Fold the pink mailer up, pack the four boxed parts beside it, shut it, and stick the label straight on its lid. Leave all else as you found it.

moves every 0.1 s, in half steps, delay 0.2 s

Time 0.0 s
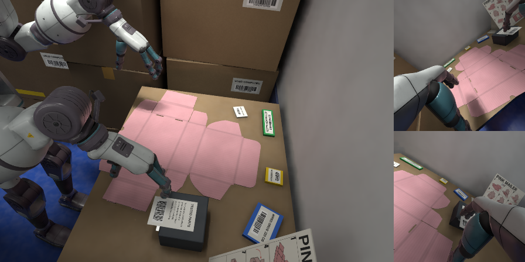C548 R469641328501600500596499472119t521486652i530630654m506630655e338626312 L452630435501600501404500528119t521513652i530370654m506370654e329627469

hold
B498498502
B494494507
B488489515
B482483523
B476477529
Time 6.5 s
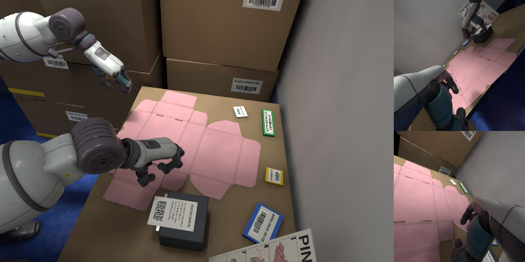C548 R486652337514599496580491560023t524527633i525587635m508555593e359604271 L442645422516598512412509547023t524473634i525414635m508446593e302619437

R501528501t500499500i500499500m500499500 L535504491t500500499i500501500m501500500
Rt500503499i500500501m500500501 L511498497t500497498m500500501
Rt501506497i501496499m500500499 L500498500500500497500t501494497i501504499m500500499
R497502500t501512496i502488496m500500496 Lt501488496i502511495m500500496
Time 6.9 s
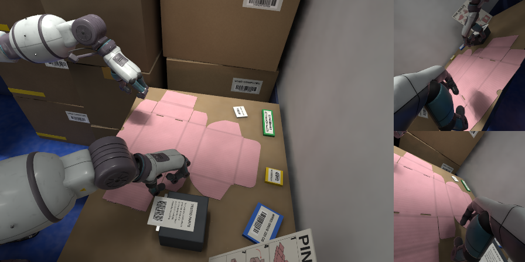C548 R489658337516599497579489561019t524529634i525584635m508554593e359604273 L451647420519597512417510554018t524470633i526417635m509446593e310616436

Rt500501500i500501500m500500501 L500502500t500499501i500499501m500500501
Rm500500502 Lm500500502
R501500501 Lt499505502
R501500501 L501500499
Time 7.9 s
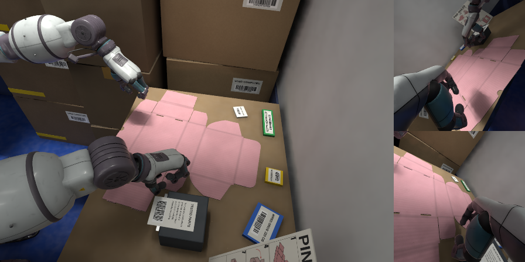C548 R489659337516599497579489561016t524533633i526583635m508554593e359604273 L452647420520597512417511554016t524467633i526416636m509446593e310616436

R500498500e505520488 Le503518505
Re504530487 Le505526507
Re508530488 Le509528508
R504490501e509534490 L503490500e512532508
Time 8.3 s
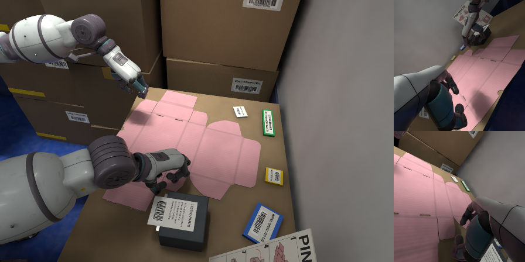C548 R488660337515599496579490561016t524533633i526584635m508554593e359608271 L451648420519597512417510554016t524467633i526416636m509446593e311620437

R500500500e508542488 Le512538508
Re512544487 Le515542511
Re514546488 Le518544510
Re514550491 Le518548510
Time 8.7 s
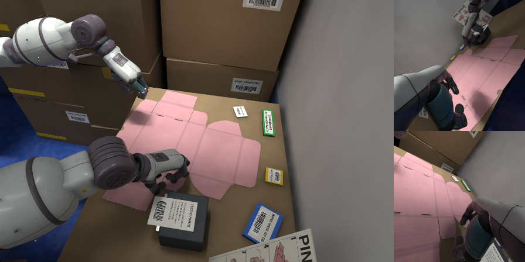C548 R489658337516599497579489561016t524533633i526584635m508554593e361616269 L452647420520597512417510554016t524467633i526416636m509446593e313627439

Re515550489 Le519548512
R503496500e516548491 Le520546510
Re515546492 L500498500e520544510
Re515544495 L500500500e522542509
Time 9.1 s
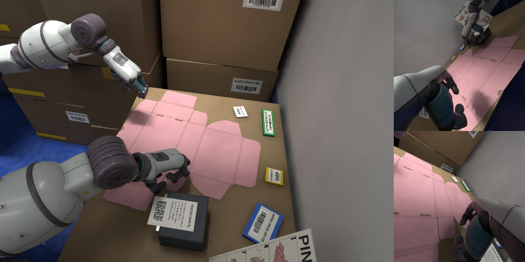C548 R489658337516599497579489561016t524533633i526584635m508554593e364627267 L452646420520597512417511554016t524467633i526416636m509446593e317637441

R500500500e515542495 Le522542509
Re515542495 Le523540507
Re517540496 Le523540507
Re518540498 L501502499e523538507
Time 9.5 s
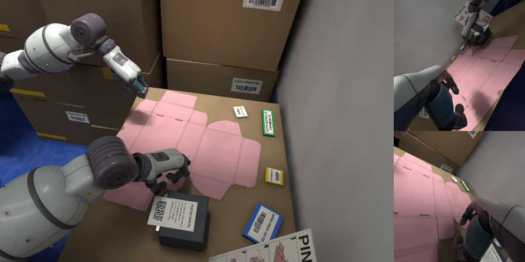C548 R489658337516599497579489561016t524533633i526584635m508554593e367636265 L451646420520597512417511554016t524467633i526416636m509446593e321646443

R500500500e517538499 Le523538507
R500502500e515536498 L500502500e523534504
Re514530499 Le520528505
Re511524499 Le516522503
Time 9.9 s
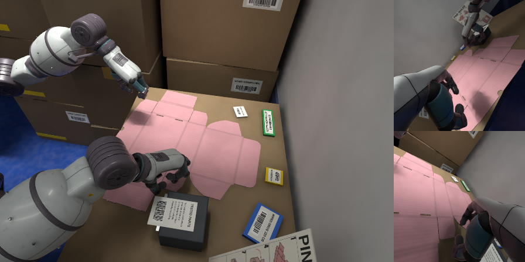C548 R489658337516599497579489561016t524533633i526584635m508554593e371645265 L452647420520597512417511554016t524467633i526416636m509446593e326654444

Re508518500 L500502500e513518504
R500504500 Le509514502
hold
Re503506500 L500502500e504506501
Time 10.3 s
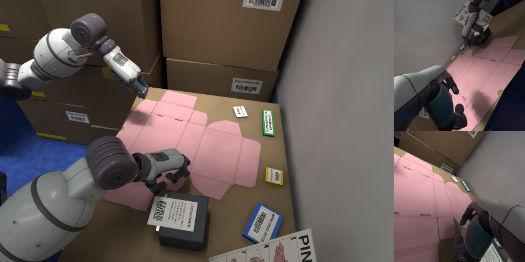C548 R489658337516599497579489561016t524533633i526584635m508554593e373649265 L452647420520597512417511554016t524467633i526416636m509446593e329659445

Le503504500
hold
hold
hold
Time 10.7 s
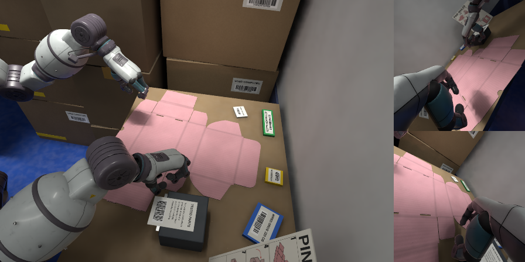C548 R489659337516599497579489561016t524533633i526584635m508554593e373650265 L452647420520597512417511554016t524467633i526416636m509446593e329659445

R500526500 L517506502500502500500
R501546501 L538510502500504500500
R504558501500498503500 L563516505500506500500
R506554503 L578522506500508500500
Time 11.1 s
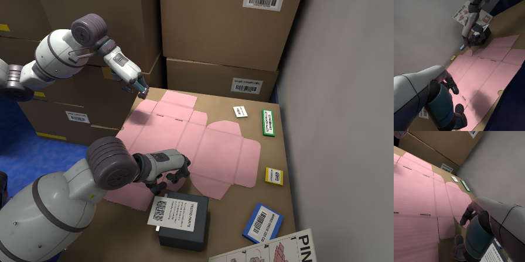C548 R488662337516599497579489561016t524533633i526584635m508554593e372651265 L454647421520597512417511555016t524467633i526416636m509446593e332658445

R503542503 L587522508500508500500
R500528503 L587520508500508500500e560472487
R500516506 L587520508500508497500
R502516510 L588524507500506497500
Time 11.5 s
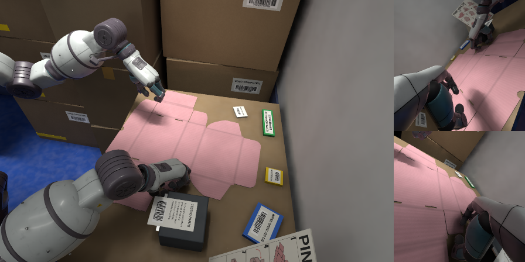C548 R490671338515599497578490561016t524533633i526583634m508554593e370652266 L471651422520597511420510559016t524467633i526416636m509446593e344652444

R504516517i499501502 L591524509500506497500
R505516521t501500501 L590524511500508497500
L588524509501508499500
Ri499503503 L588524507500508500500
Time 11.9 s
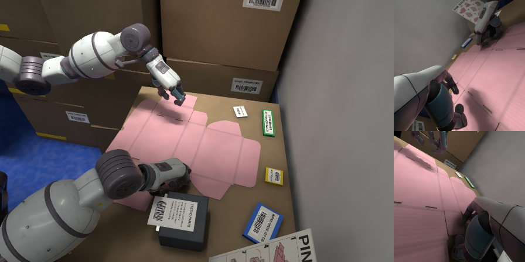C548 R490671339515599497578490561015t523533632i526582634m508554593e371652267 L489655423521597509424510564016t524467633i526416636m509446593e358644441

Rt503500501i499504503 L590522505499508499500e566438492
L585526507500506497500e562434499
L567544509500504497500e546450493
Ri499505503 L546562506
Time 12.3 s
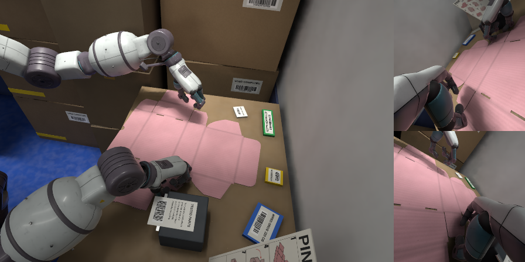C548 R490670340515599497578490562015t523533633i526582634m508554593e371652268 L507660424521598508428510568016t524467633i526416636m509446593e372630439

Rt504499501 L521556503
Ri499506503 L508534500
L501518496501500499500
Rt504499501i498506504 L498512490
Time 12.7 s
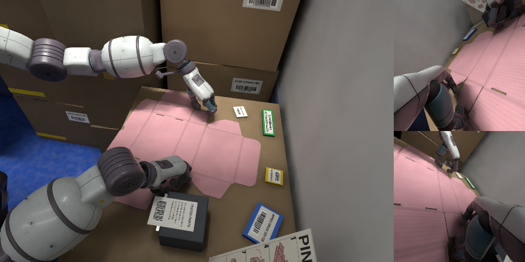C548 R490670340515599497578490562015t523533633i526582634m508554593e371652268 L515669425521597507429510569016t524467633i526416636m509446593e376627437

Rt505499501 L498512485
Ri499506504 L496512483t502501501
L498512487
Ri498507504
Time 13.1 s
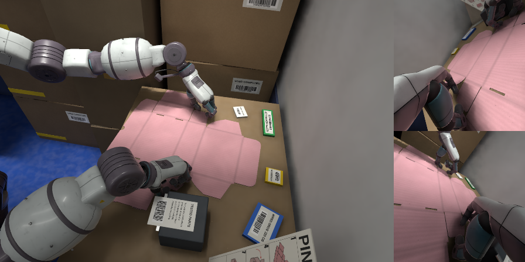C548 R490670340516599497578489562015t523533633i526582635m508554593e371652268 L515670423522597508429510570015t522467632i526416636m509446593e375628436

Lt503501502
Rt505499501
Ri498508504
R502512510 L498510496t504501501
R503508511t505499500 L498508493
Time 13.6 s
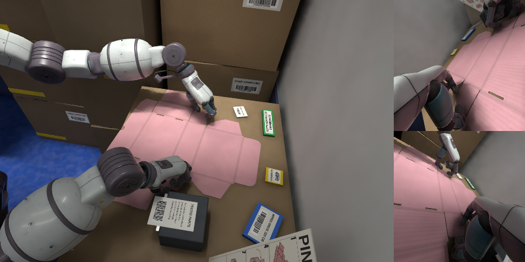C548 R490670340516599497578489562016t524533634i526583635m508554593e371652268 L514669422522597508429510570015t523467633i526416636m509446593e375628436

L500508494
R500510508t505501499i499505502 Lt502501501
Rt504502499
Ri499504502
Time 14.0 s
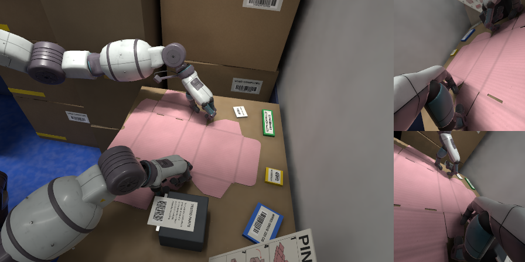C548 R490670341516599497578489562019t525531634i525586636m508554593e372652268 L514669421522597508429510570016t525467633i526416636m509446593e375629436

Rt503503499
R502510507t500504498i500497499
R502508510t499507497i501493497m500500496 L500508497
R502506513t500511496i502490496 L500506494t501500501
Rt501512497i501491497m500500496
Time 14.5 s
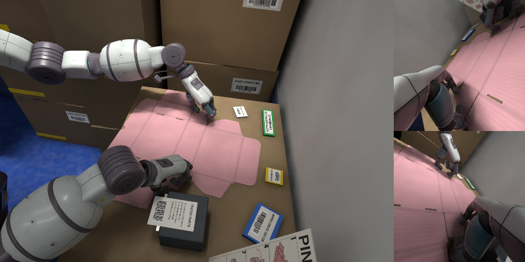C548 R491670341516599497578489562020t525530634i525585636m508554593e372652269 L514669421522597508429510570016t525468633i526416636m509446593e375629436

Ri501496499m500500496 Lt500500501
Rt501504500i500500501m500500496
Rm500500496
Ri499501502m500500496
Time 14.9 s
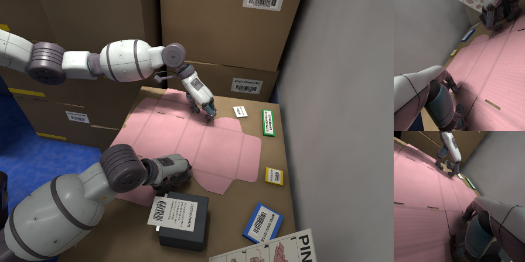C548 R491671342515599497578490562006t524538632i527576632m509554586e372652269 L514669421522597508429510570016t525468634i526416636m509446593e375629435

Rt501501500 L499506499t501500500
R501494501t501499500i499503501m500500501 L499494499
R503488500500502500500t501495502i499507502m500500507 L500482506
R511484494501506501500t501493501i499509501m500500508 L513486536503494497500t500500499
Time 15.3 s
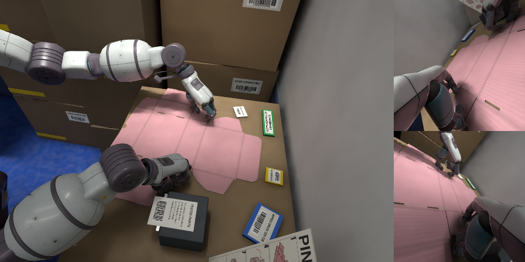C548 R491671342515599497578490562006t523539632i527576633m509554582e372652269 L514669421521597508429510570016t525467634i526416636m509446593e375629436

R515486489503510503500t500499500i500502501m500500507 L525498562505488494500t499500499
R514492491501508501500t500498500i500501501m500500504 L520512550
R505500497t500499500 L508516518t499500500
R501508499i500501500m500500501 L500512500
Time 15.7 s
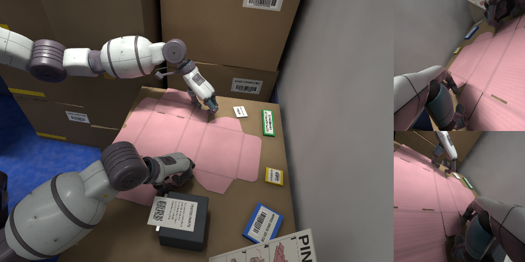C548 R493668341514599498581490558014t524534633i526583635m509554591e374651270 L517667429523597511426510566016t525467633i526416636m509446593e376626438

R500514500 L499506499
R499518501 L500510500
R499520501 L500516500
R500514506 L500512494
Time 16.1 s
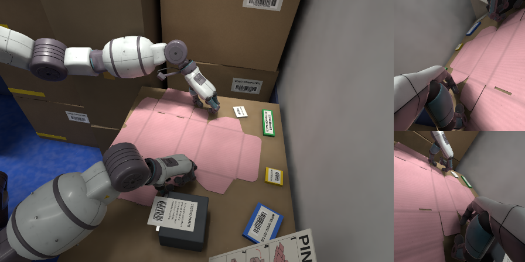C548 R493669341514599497581490557016t524533633i526584635m509554593e373651270 L518669430524597512426510566016t524467633i526416636m509446593e376626437

R503510511 L497510489
R504510517i499501501 L496510483
R505510518 L496510483
L498510485t504500501
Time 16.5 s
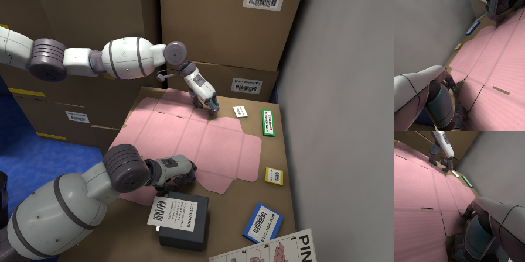C548 R494670342514599498581490557015t524533633i526582634m509554593e373651272 L517670429524596512426510566016t522467633i526416636m509446593e376627437

R503510508 Li500501499
Lt507500501
Rt503502499i499502501 Lt508500501
Rt504502499 L499510489t509499500i500502499
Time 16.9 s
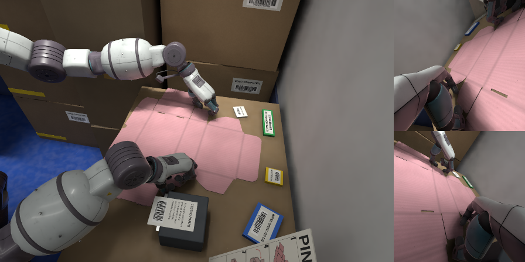C548 R494670343514599497581490557017t522532634i526583635m509554593e374651272 L517670428524596512426510566017t519468634i525415636m509446593e375628437

R503506505 L494506489497498500500t510499500
R500504503 L485502489496496502500
R500502500499498499500t505503499i499503501 L472502489493494505500t511498499i500502499
R497502497497496497500 L460504488492494506500t511497499i500501500
R494502495497496497500 L450504487491492508500t511496498i500499500
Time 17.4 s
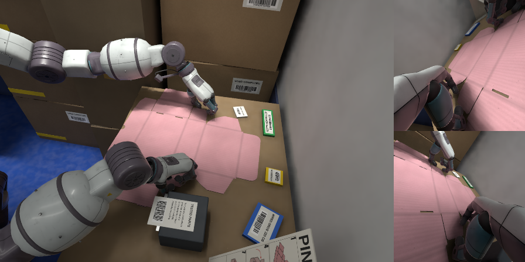C548 R494670343514599497581490558017t522531634i525584635m509554593e374651271 L514670428522597511424510565018t521470634i526417635m509446593e373630438

R491504495497496497500t506504498 L443504486489490509500t511495498
R491504495497496497500i500500501 L440506486488490508500
R491504498497496497500t507505498 L438506485488490508500t510494497
R491504498497498497500t504504498i500498499 L444504485489490509500t509494497
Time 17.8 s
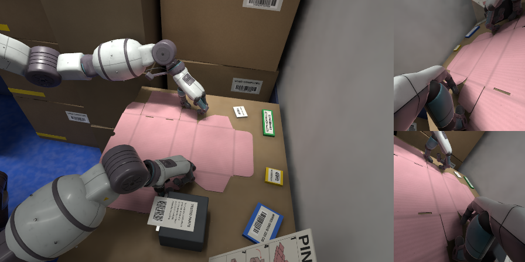C548 R493670340517598495578490562019t522531634i525585635m509554593e373651268 L503670427517598505420511560018t524470634i526416635m509446593e364638441

R492504500499498499500t503507497i501496498m500500497 L452504484491492508500
R493504505499498499500t503509497i501494498m500499496 L465504485493494505500t508494497
R495502506m500500496 L478502486495496503500t507493497
R498498509t505502500i499503502m500500503 L488498486
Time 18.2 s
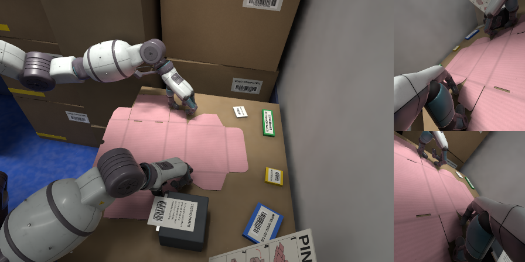C548 R491670338518598494576490564016t519531633i526581634m509554590e371651266 L492670426513599500417511555017t526469633i526416635m509446593e356644443

R499492510t507502500 L496492486t504496499
R499482513t508502499 L499484486499498501500t500496499i500503499m500500499
R498474514t509503498i500501500 L501476484t500494498i501505498m500501496
R498466520t509504497 L500468479t501498500i500500501m500500501
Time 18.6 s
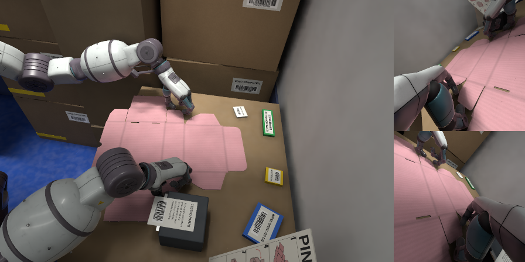C548 R491669338518598493576490564018t520530635i525583636m509554593e372651265 L491669425512599499417510555017t523469633i526417635m509446593e356644443

R499462526t508504496 L501462474m500500502
R499462534503502503500t509505496 L501462466499496501500t505498500
R501466544504504504500 L501468460t507497499i500499500
R501476550507508507500t508504498 L502476453497492503500t507498499
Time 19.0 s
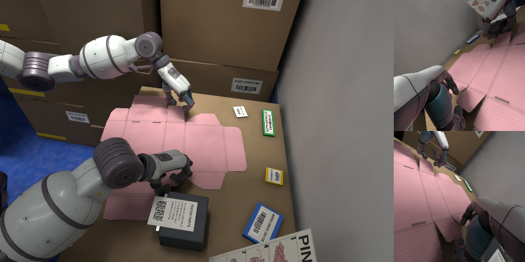C548 R491660340518598494576490564017t522531633i526584635m509554593e375649267 L491661422512599499416510554016t520468634i526417636m509446593e358643443

R502476542509512508500t498500501 L502474459496488502500
R501480544510514507500t495498502 L499478453496488502500
R501486547510514507500 L499488450496488502500e502504486
R501502547510516507500 L500500449t500500499e501500499
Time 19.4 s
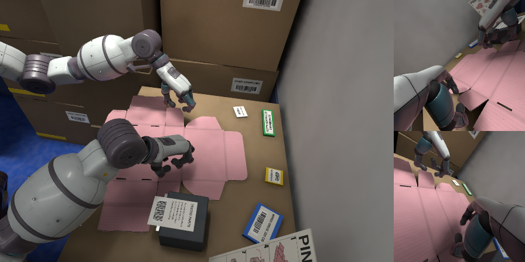C548 R491656351513599499581490557014t527534632i526584635m509554593e379648276 L491656413510599497413510547015t526467633i526417635m509446593e359644438

R502512545510516507500 L502512453499494501500e501502496
R499522543507516504500 L500522455499496501500t499500500e498508487
R501526538503516500500e496506523 L499528459497496500500e494506495
R500534530499514499500e500500500 L498536466t499500501e492502509
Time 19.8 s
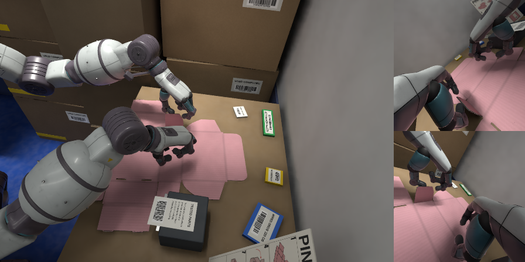C548 R491658361508600505588490547015t525533633i526584635m509554593e379650285 L491658402509599496410510543015t526467632i526417635m509446593e359645437

R500538524499510499500e499502499 L499540477500498500500e491504508
R499542516 L499542486t499500500
R500538508 L500540492
R500530503 L498534496
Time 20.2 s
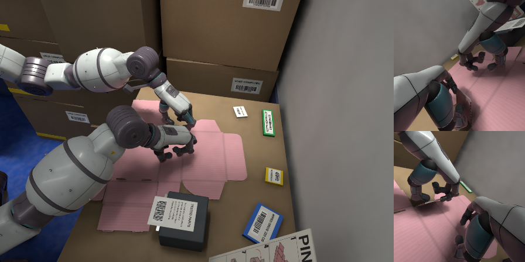C548 R491665366509600504591490540015t525533633i526584635m509554593e378651287 L491665396509599496410510542016t524467633i526415635m509446593e358645437

R499514499 L499518501t500501501
R499466486 L499468516
R501418472500498500500 L500422530500502500500
R505396456500494500500 L504396544500508497500i500501499
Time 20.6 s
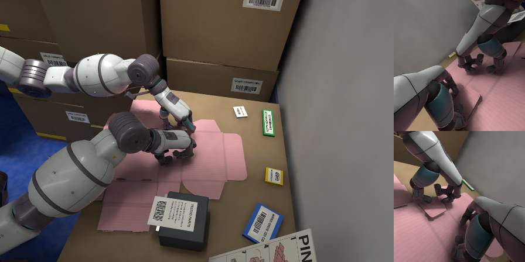C548 R491667365509600504591490540015t525533633i526584635m509554593e377651286 L491667397509600496410510542016t524467633i526416636m509446593e357646437

R510406444499490499500 L510406555501512499500
R536438436491490495500 L536436562504514498500
R561472431484492494500 L565470566508514497500i500500501
R581502433480496493500 L584504565511512494500
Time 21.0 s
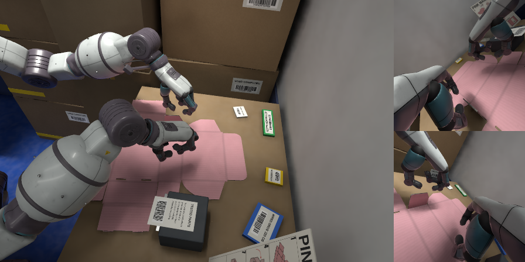C548 R494648354511599502588489546016t525533633i526584635m509554593e384645279 L494648408511599497413511548015t524467633i526417635m509446593e364637445

R586520440480498490500 L590522559512510492500
R581546452484498491500 L582546547508508494500
R572564462490498493500 L571564534505504494500
R554566476 L554568521
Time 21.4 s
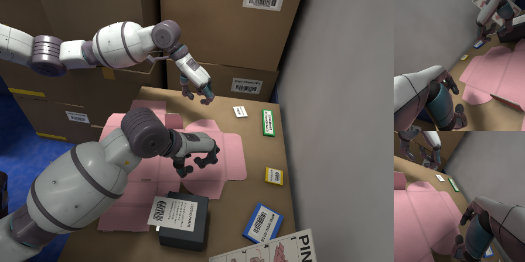C548 R512652341517598489587491549016t525533633i526584635m509554593e391637276 L512652421514599503418510556016t524467633i526417636m509446593e375624444

R536550487 L537552512
R517528493 L520528505
hold
hold
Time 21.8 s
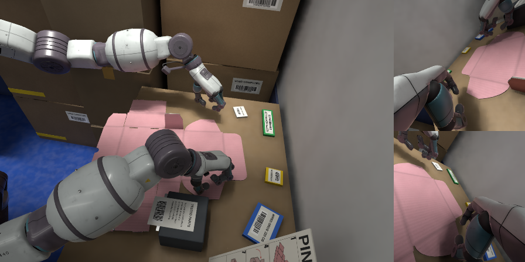C548 R521663338518598487586491550016t525533633i526584635m509554593e392636277 L521663424515599504418510557016t524467633i526417636m509446593e381619439

R499500501
R501502501
R509502502503492503500 L504502496499500501500
R517500502507480507500 L508502491497502503500
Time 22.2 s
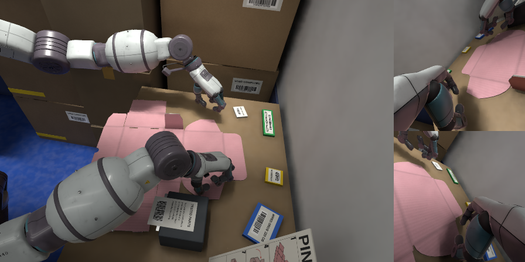C548 R520663338518597487586490550016t525533633i526584635m509554593e392636278 L520663424516599504418511556016t524467633i526417636m509446593e381620439

R527498503513468512500 L512500484497504503500
R533496502519458515500 L513502479495504503500
R533496500521452516500 L514504478493504505500
R525498493518452516500 L516502479495502503500
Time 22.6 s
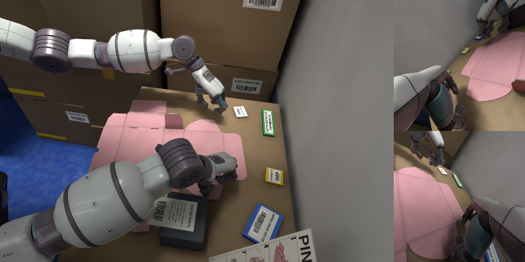C548 R525663339513599498574492566016t525533633i526584635m509554593e398629278 L522663421514599501419510558016t524467633i526417636m509446593e384616436

R512498484515452516500 L513504479495502503500
R500504476512450514500 L510512480
R486518471511454512500 L508518488499502501500
R475534474506462511500 L502524491499502501500
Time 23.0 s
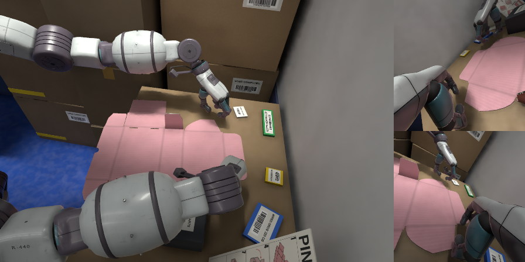C548 R528663336500599511547490588016t525533633i526584635m509554593e409613284 L525664417511599497420511559016t524467633i526417636m509446593e388611431

R479534484503478508500 L500522497
R491522495 L500520500
R499518501499498501500 L500518500
R499518501 L501516499
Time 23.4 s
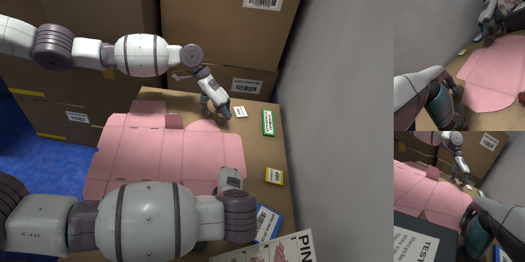C548 R524670333493599514531489594016t525533633i526584635m509554593e414604289 L526669416510599496420510560016t524467633i526417636m509446593e390610429

R500512506 L500514494
R501510511 L499510489
R501510517 L500510482
R502510518 L502510480
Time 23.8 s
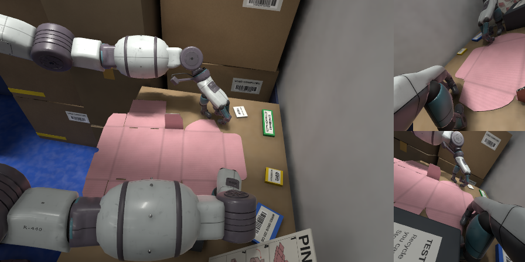C548 R524671334493599513531490595015t524533633i526584635m509554593e415602291 L525670415511599497420511559015t523467633i526417636m509446593e390609428

R501510514t500500501 L501510484
Lt504500500
Lt506499500
Rt501503499 Lt507499500
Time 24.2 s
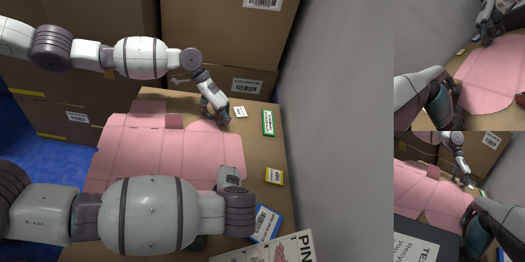C548 R524671335493599513531490595018t524530634i526584635m509554593e415601292 L525670413511599497420510560016t520468633i526417636m509446593e390610428

R501512511 L502510491
R501508517t501504499 L503506497t508499500
R501506523 L504504504
R503506532503504500500t501506498 L505502515t508498500
R505506542501508499500t501507497 L506504524500498500500
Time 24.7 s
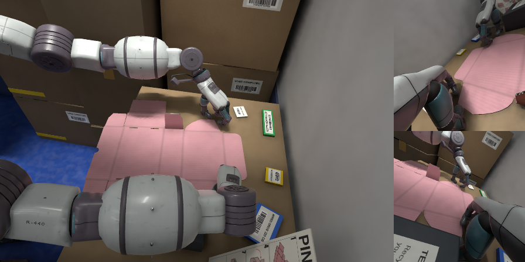C548 R524670336493599512531490595019t523529635i526584635m509554593e416601293 L526670414510599497421510560017t523468634i526417636m509446593e390609428

R507506544498520496500t502508497 L506504524500496500500t506497499
R508506536498532493500t503508497 L504504520500496500500
R504506525497542492500t504509497 L505504510500494500500
R502506515497548492500t504509497 L503504503499494499500t505496498
